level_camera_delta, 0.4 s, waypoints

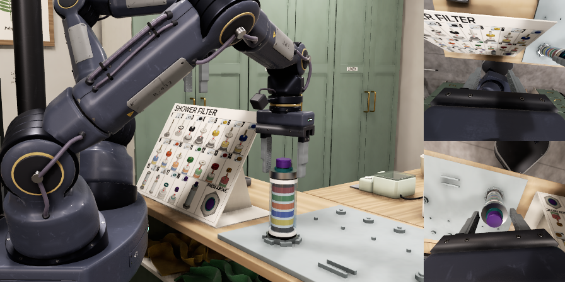R 148 200 956, 0 100 1, -78 0 62, 70. L -41 41 1191, 0 100 0, 57 0 -82, 59. Base. Camera 365, 0 15 99, 100 0 0

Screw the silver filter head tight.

R500500501500500500452 L500500500500500500500 B500500500
